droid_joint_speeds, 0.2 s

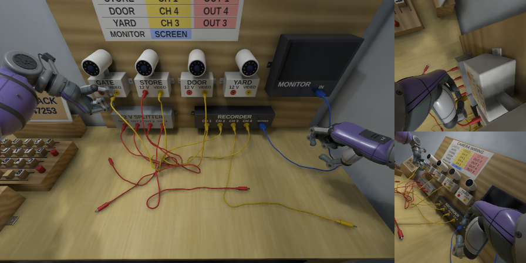R joints 3 62 27 125 80 -42 -13, 462 -309 183, 38 21 -90, 79 43 43, 12, tips 17 28 107, 17 67 108, 6 43 74, -10 40 66. L joints 91 40 -32 51 90 -87 105, 665 276 217, 33 -93 -15, -4 -18 98, 1, tips 18 -34 107, 19 -55 108, 7 -45 63, -10 -43 56. Torso joints 408. Base. Head 0 43. Camera 178 0 514, 74 0 -68, 0 -100 0

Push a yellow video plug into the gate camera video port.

[0.00, 0.00, -0.01, -0.01, 0.00, 0.00, 0.00, 0.87, 0.000, 0.000, 0.000, 0.000, 0.000, 0.000, 0.000, 0.000, 0.000, 0.000, 0.000, 0.000, 0.08, -0.06, -0.02, -0.16, 0.00, -0.07, -0.14, 1.00, 0.000, 0.000, 0.000, 0.000, 0.000, 0.000, 0.000, 0.000, 0.000, 0.000, 0.000, 0.000, 0.000, 0.000, 0.000, 0.00, 0.00, 0.00]
